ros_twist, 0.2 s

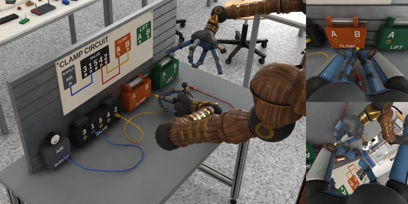R 676 -247 238, -2 80 -60, -1 60 80, 23, tips 0 -22 163, 146 0 157, 0 21 162, -146 0 158. L 763 -141 62, 98 5 -18, 16 -70 70, 1, tips 0 8 178, 7 -2 177, -1 -13 179, -12 4 179. Base. Camera -217 1160 1286, 50 -62 -61, -78 -63 0

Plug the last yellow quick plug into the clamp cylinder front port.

right_twist: {linear: {x: 0.000, y: 0.000, z: 0.000}, angular: {x: 0.00, y: 0.00, z: 0.00}}
right_gripper: {position: 0.023}
right_thumb: {thumb_x: 0.000, thumb_y: 0.000, thumb_z: 0.000}
right_index: {index_x: 0.000, index_y: 0.000, index_z: 0.000}
right_middle: {middle_x: 0.000, middle_y: 0.000, middle_z: 0.000}
right_ring: {ring_x: 0.000, ring_y: 0.000, ring_z: 0.000}
left_twist: {linear: {x: 0.090, y: 0.010, z: 0.017}, angular: {x: -0.02, y: 0.46, z: -0.03}}
left_gripper: {position: 0.000}
left_thumb: {thumb_x: 0.000, thumb_y: 0.000, thumb_z: 0.000}
left_index: {index_x: 0.000, index_y: 0.000, index_z: 0.000}
left_middle: {middle_x: 0.000, middle_y: 0.000, middle_z: 0.000}
left_ring: {ring_x: 0.000, ring_y: 0.000, ring_z: 0.000}
cmd_vel: {linear: {x: 0.000, y: 0.000}, angular: {z: 0.00}}
